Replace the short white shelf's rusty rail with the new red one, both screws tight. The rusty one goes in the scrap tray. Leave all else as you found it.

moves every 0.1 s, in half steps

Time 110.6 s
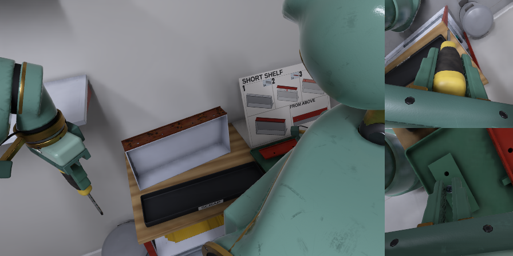C541 R579667379463593499495499600010e652567378 L434592319500600500414500552029e418554251

R508502498497498499497
R502500499499500498497
R502500499500500500497
R500500500500500500497
R500500500500500500497
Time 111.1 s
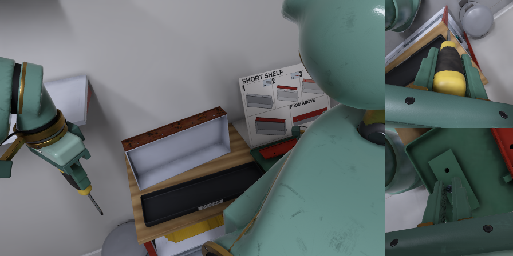C541 R580667379463593498495500600010e653566377 L434592319500600500414500552029e418554251

R498500501500500500497
R495502498500500500497
R487504498
R478510498501500502497
R473514497501500502497
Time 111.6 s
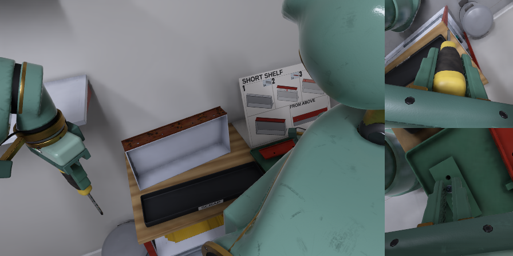C541 R577669379462593498495500600010e651568380 L434592319500600500414500552029e418554251

R476512498500500500497
R483510498500500500497
R493510499
R499512498
R502514499
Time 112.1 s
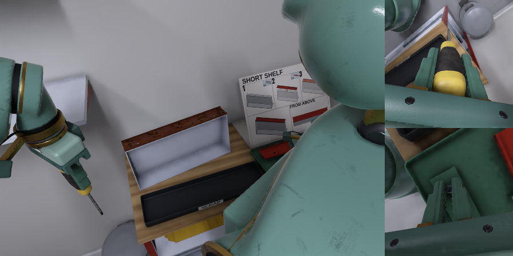C541 R574672378463593498495500600010e647572384 L434592319500600500414500552029e418554251

R500514500
hold
R500502500
R500502500500500500497
hold
R500502500500500500497
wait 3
R500498500
R500494500
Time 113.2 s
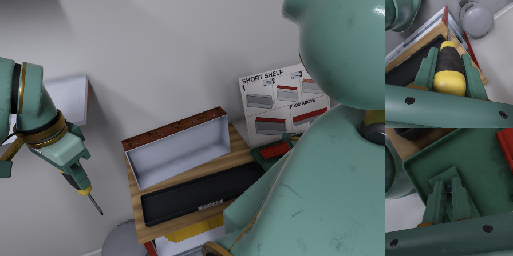C541 R574674378463593498494500600010e646573385 L434592319500600500414500552029e418554251

hold
R501498497
hold
R502502499
R500504500
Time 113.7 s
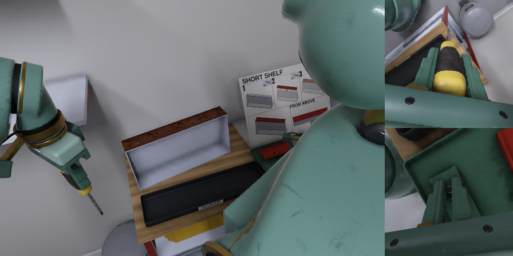C541 R574673378463593498494500600010e646572384 L434592319500600500414500552029e418554251

R500506500
hold
hold
R500498500500500500497
R502494499
hold
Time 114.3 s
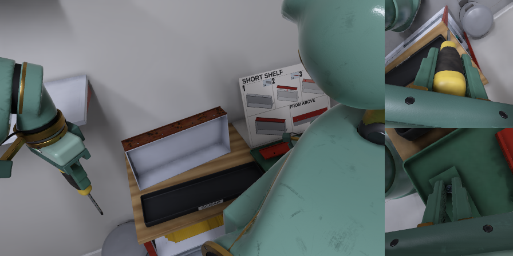C541 R574674378462593498494500600010e646572384 L434592319500600500414500552029e418554251

hold
R500502500
R500504500
R500504500
R502504499
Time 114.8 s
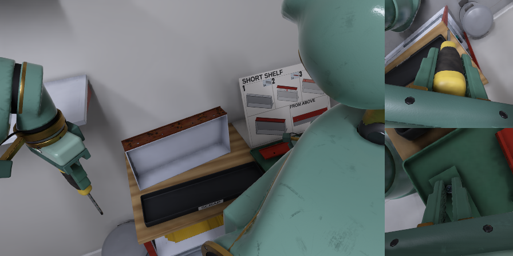C541 R574674378462593498494500600010e646573384 L434592319500600500414500552029e418554251

hold
hold
R500502500501500497497
hold
R500502500500500500500
hold
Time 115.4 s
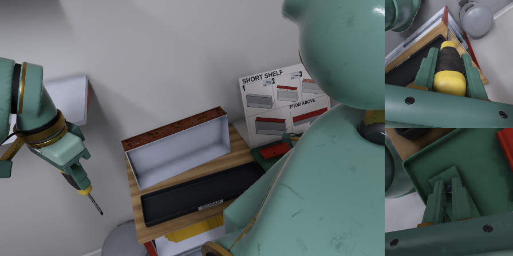C541 R574674378463593498494500600010e646573385 L434592319500600500414500552029e418554251

hold
R502498499
R502494499
hold
hold
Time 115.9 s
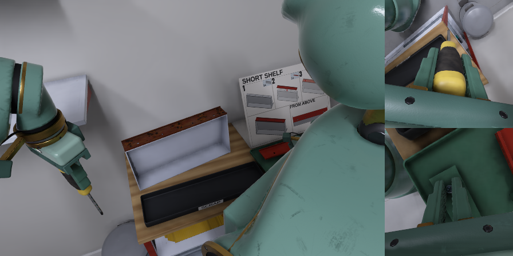C541 R574673378463593498494500600010e646572384 L434592319500600500414500552029e418554251

R500502500
R500504500
R499504498
R499504498
hold
hold
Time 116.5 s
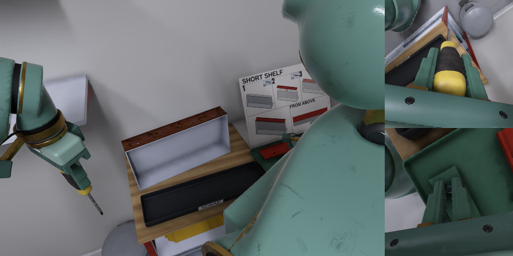C541 R574674378463593498494500600010e646573385 L434592319500600500414500552029e418554251

R502498499500502500497
R502494499
R500494500500500500500
R501498502
R501502502
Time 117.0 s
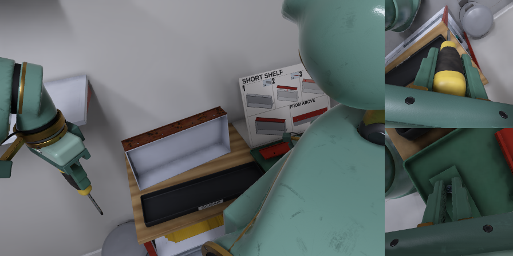C541 R574673378463593498495500600010e646572384 L434592319500600500414500552029e418554251

R501504502
R500504500
R501504497
hold
R502502499500500500497
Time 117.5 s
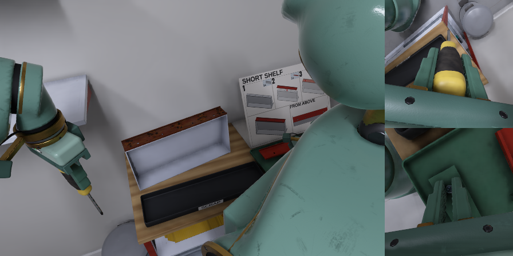C541 R574674378463593498494500600010e646573384 L434592319500600500414500552029e418554251

R500502500500500500497
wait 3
R500498500
R500494500
R499494498
R500498496
R500502496
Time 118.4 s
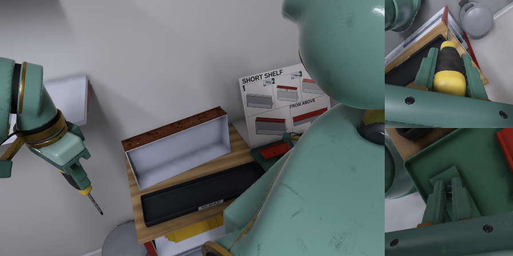C541 R574673378463593498495500600010e646572384 L434592319500600500414500552029e418554251

R501504497
R502504499
R500504500
hold
hold
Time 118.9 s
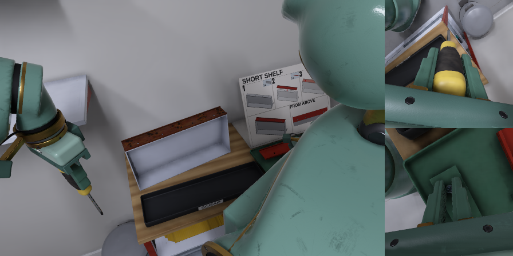C541 R574674378463593498495500600010e646573385 L434592319500600500414500552029e418554251

hold
R499498498
R500494500
R501494502
R503496505
R503502505
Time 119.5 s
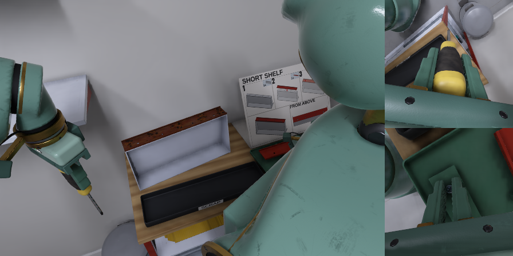C541 R574673378463593498495500600010e647572384 L434592319500600500414500552029e418554251

R499504503
R500504500
R500504500
hold
hold
R500498500
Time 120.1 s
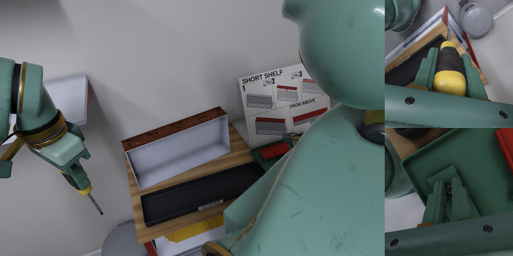C541 R574674378463593498495500600010e646573384 L434592319500600500414500552029e418554251

R500494500
R496494497
R493496495
R494502497
R496504497
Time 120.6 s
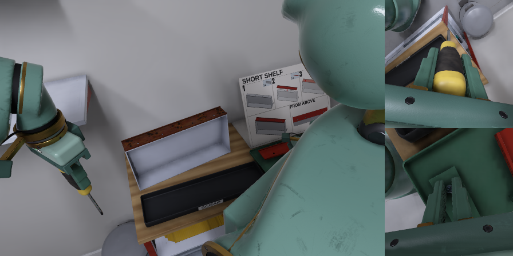C541 R573673378463593498494500600010e646573385 L434592319500600500414500552029e418554251

R499504498
R500504500
hold
R500502500
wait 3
R500500500500500500510
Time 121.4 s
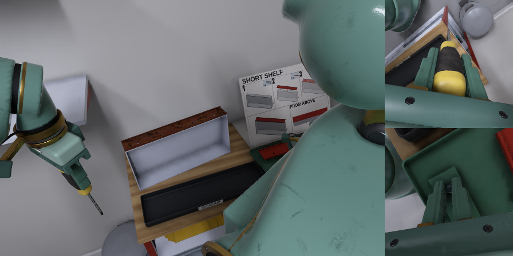C541 R573674378463593498495500600010e646573385 L434592319500600500414500552029e418554251

R500500500500500500509
hold
hold
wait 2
R502492499
R500484500500500500506
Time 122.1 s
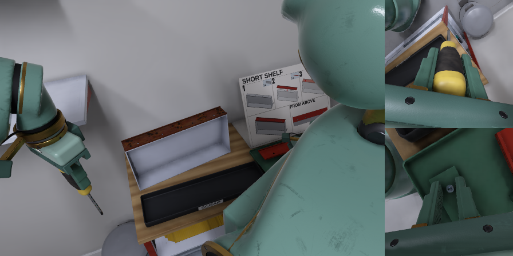C541 R573673378463593498494500600019e646573385 L434592319500600500414500552029e418554251

R498474501
R493464504499500503513
R475458512498498505500
R453456522499498507512
R426446532498496513500
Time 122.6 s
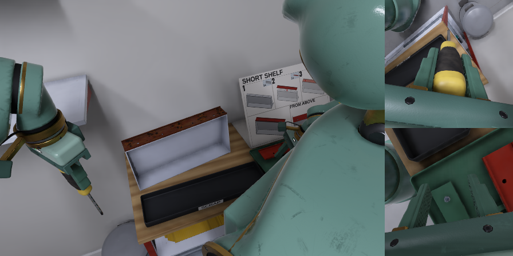C541 R566663381459591497494500600050e648570383 L434592319500600500414500552029e418554251

R408434536498496517512
R397424533499496519500
R393416526497496520507e458504540
R394412520497494520500e454494541
R396412519499494519500e452494541
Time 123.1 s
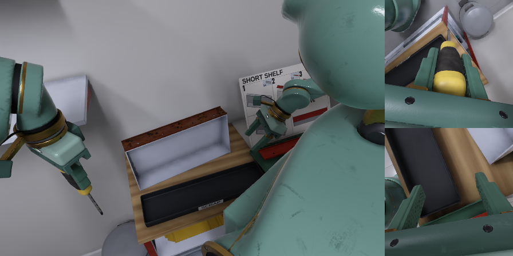C541 R538642389444583493489501599069e638571392 L434592319500600500414500552029e418554251

R398418518499494519500e445496540
R397422521499494519500
R394434527498490517500
R389450530498484513500
R382464531499480507500
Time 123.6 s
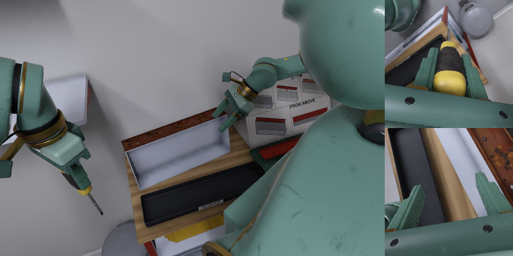C541 R509625397435575486479501598069e619570404 L434592319500600500414500552029e418554251

R381474532500476504500
R383480533499474503500
R391482531499476503500
R412486524501480502500
R437492519501486502500
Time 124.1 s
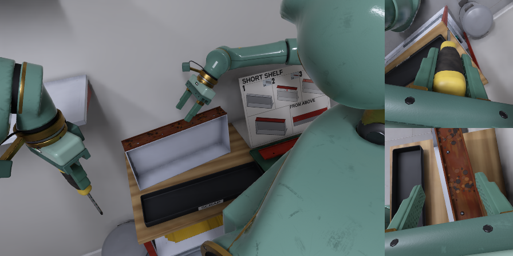C541 R481620405438573472459501591069e588571410 L434592319500600500414500552029e418554251

R466496512
R487500505501498502500
hold
hold
hold
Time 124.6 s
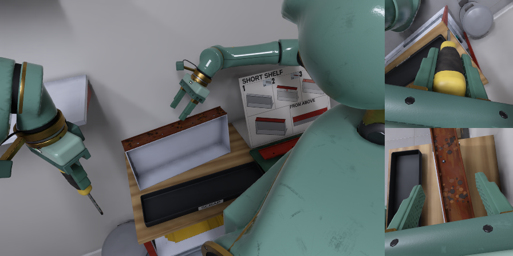C541 R477620406438573471457500590069e582572409 L434592319500600500414500552029e418554251

R497510499
R495520498
R491534496
R490544494501498497500
R491548496
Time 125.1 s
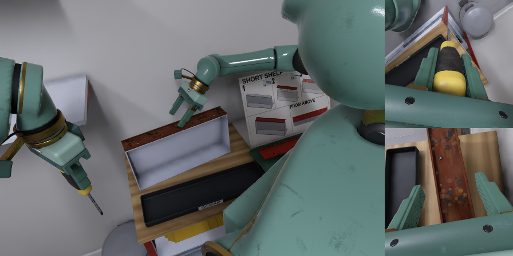C541 R476627405439573470457500590069e580575409 L434592319500600500414500552029e418554251

R495540498
R500532500
R502522499
R502512499
hold
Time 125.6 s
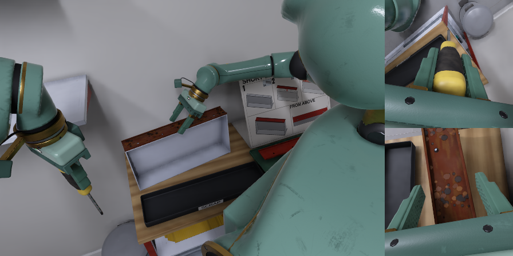C541 R475635405439574470456500590069e578579408 L434592319500600500414500552029e418554251

hold
R500498500500500500460
R500498500500500500460
R499498498501500502460
R499498498501500502490
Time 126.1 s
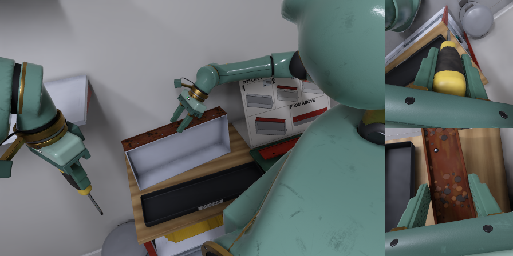C541 R475635405439574470456500590052e578579408 L434592319500600500414500552029e418554251

R502500499500500500490
R502500499500500500490
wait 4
R500496500
R500490500
R500482500
R502474499
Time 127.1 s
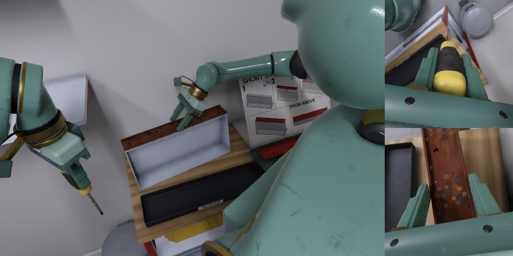C541 R475633405439574471456500590052e578579408 L434592319500600500414500552029e418554251

R504468495
R506468490
R514478476e516482505
R524492457e528486505
R536504434e539492504
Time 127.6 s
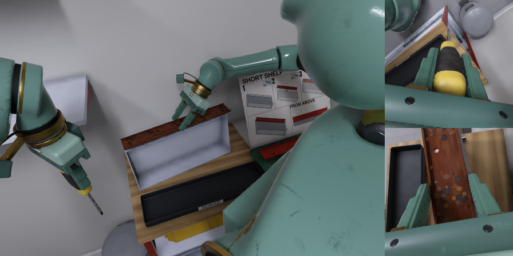C541 R478628400439574471457500590052e582575409 L434592319500600500414500552029e418555251

R545510417
R551514407500500500500
R553518406
R549526411500502500500
R543540421
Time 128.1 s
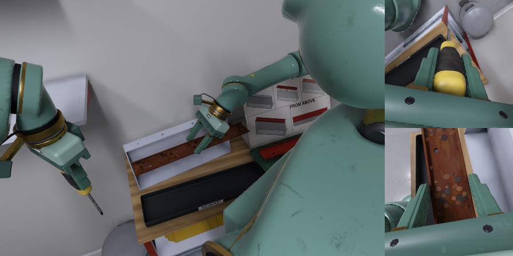C541 R492634374438574472458499591052e593575409 L434592319500600500414500552029e418554251

R534562438498506501500
R525582454498510501500
R517600470500514500500
R512608480500514500500
R510602485500512500500
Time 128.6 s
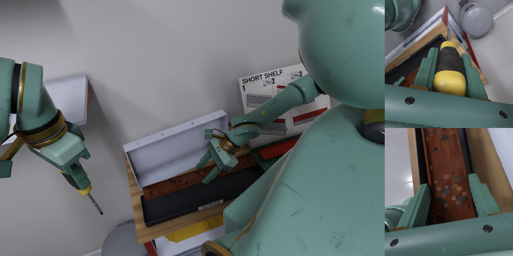C541 R497658364436573477467501594052e595592405 L434592319500600500414500552029e418554251

R509590491500510500500e501564474
R506574494e498546480
R503558498e496534484
R501540502e498522488
R501528502e497516490
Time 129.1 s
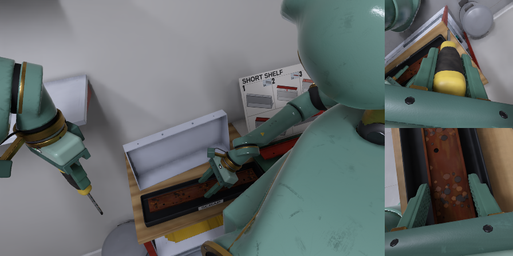C541 R498674362435573479470501595052e595604400 L434592319500600500414500552029e418554251

R500522500500502500500e496512493
R500518500e497510495
R501510502e498506497
Re500502500
hold
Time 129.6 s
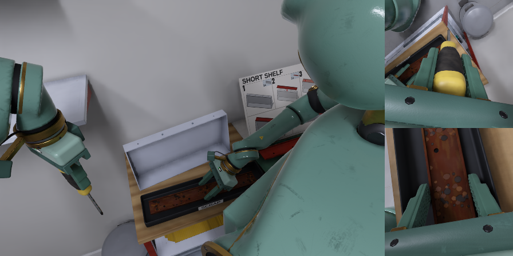C541 R498678362435573479471501596052e594606399 L434592319500600500414500552029e418554251

hold
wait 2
R502500499503500501510
hold
R502500499500500500500
hold
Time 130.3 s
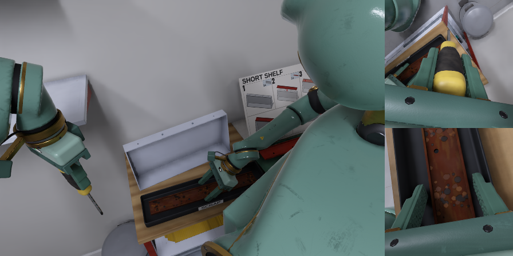C541 R498678362435573480471500596062e594606399 L434592319500600500414500552029e418555251

hold
hold
R500490500
R502478499
R502458499
R504444500e507466517
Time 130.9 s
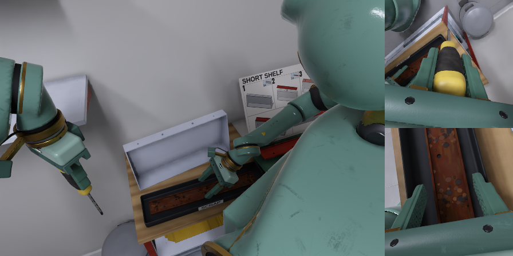C541 R498673363435573480471500596062e595604400 L434592319500600500414500552029e418555251

R521442504
R543452511501500497500
R572468522502498495500
R597484530502498492500
R615494537502498492500e597438494
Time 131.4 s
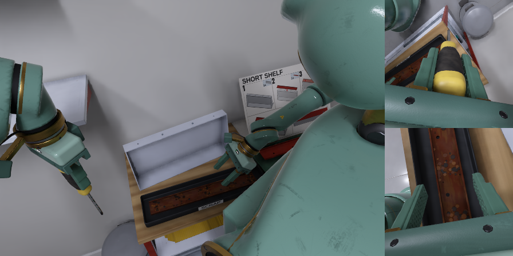C541 R516662368438576481470500596062e609592402 L434592319500600500414500552029e418554251

R624498538502498492500e603432484
R627498539502498492500
R627498539500498491503
R626498544499496494500
R621498549
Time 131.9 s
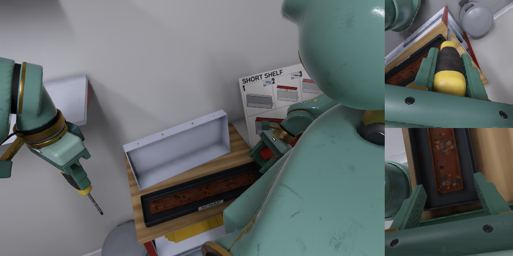C541 R549661380443580481469500595065e636576393 L434592319500600500414500552029e418555251

R614498556498498501500
R608496561497498504500
R606496567497496506500
R605496569496498509503
R604494572496498509500e525496467 Le498500501
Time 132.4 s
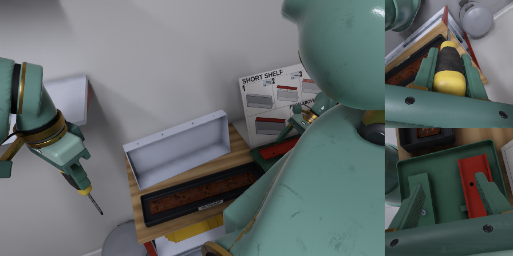C541 R577660398439577479468500595068e652568378 L434592319500600500414500552029e418555251

R604494572496498509500e513502479
R603496573498498508500e501506493
R599496571498498508500
R583498559499498507500
R563500543500498504500
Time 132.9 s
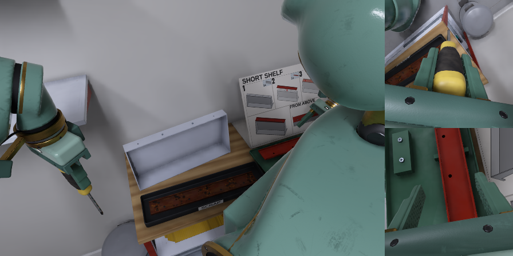C541 R601659414434571477467500594068e653569377 L434592319500600500414500552029e418555251

R540500526498500501500
R518500513
R506500503500500500500
hold
hold
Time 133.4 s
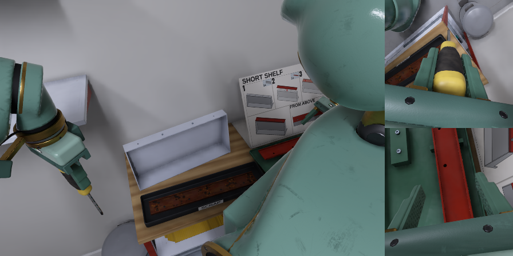C541 R606659418433571477467500594068e651570379 L434592319500600500414500552029e418555251

R499510498
R496522497
R495536498
R492548498500502500500
R493550499
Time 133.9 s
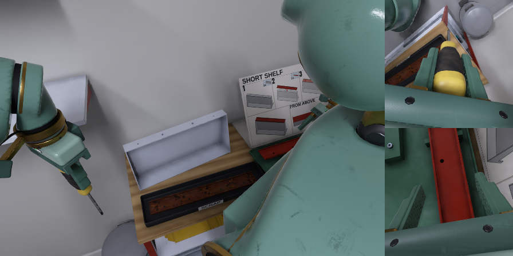C541 R605668417433571477467500595068e647572384 L434592319500600500414500552029e418555251

R496544497
R499534498
R500524500
R500512500
R499504498
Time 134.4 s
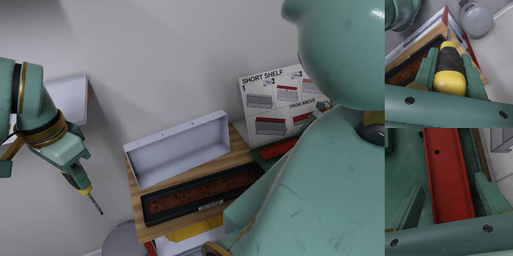C541 R605675417433571477468500595068e641576389 L434592319500600500414500552029e418555251

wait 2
R502500499500500500460
R502500499500500500460
R500500500500500500460
R500500500500500500490
R500500500500500500490
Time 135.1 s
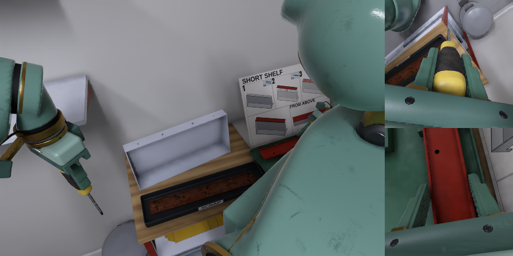C541 R605675417433571477468500595052e641576389 L434592319500600500414500552029e418555251

R500500500500500500490
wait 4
R500492500
R500484500
R499470498
R496456493
R487442484500500500500
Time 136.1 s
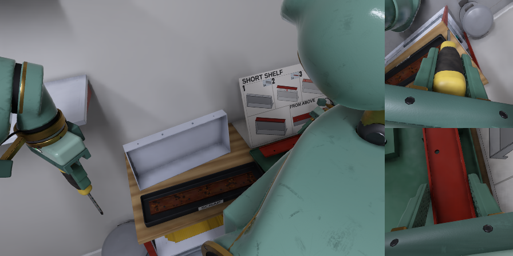C541 R604669417433571477468500595052e646573385 L434592319500600500414500552029e418555251

R473434476e544470452
R456424463
R441416453498500501500
R431414449e528468452
R422416454498498501500
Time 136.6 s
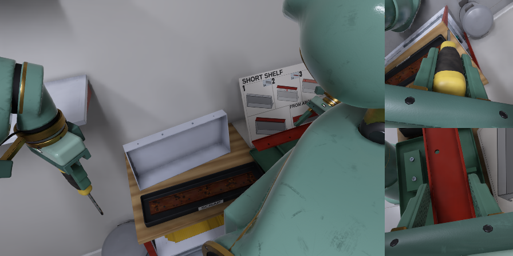C541 R593651409434572478468500595052e657564371 L434592319500600500414500552029e418554251

R410424466498496501500
R399434479499494503500
R387446490499492503500
R380452498499490503500
R377456502500490500500
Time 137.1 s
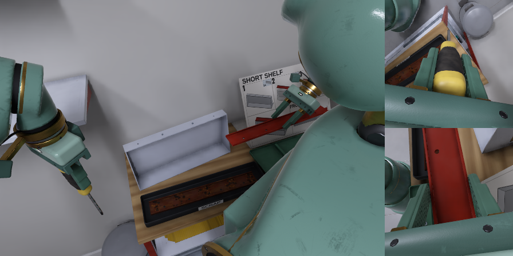C541 R567634403435571474464500593052e652565378 L434592319500600500414500552029e418555251

R377456502500492500500
R376462500501492502500
R376470496
R376482487501496502500e411522566
R373490482e403518561
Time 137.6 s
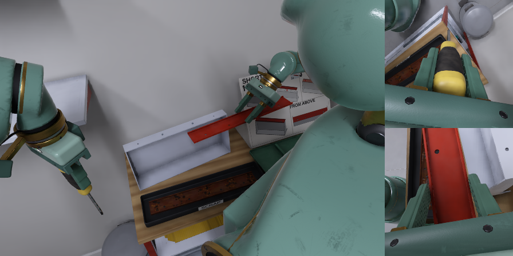C541 R530625402437571470457500590052e632572396 L434592319500600500414500552029e418555251

R372498475e393516555
R372502473
R372502473
R375502474
R388504476
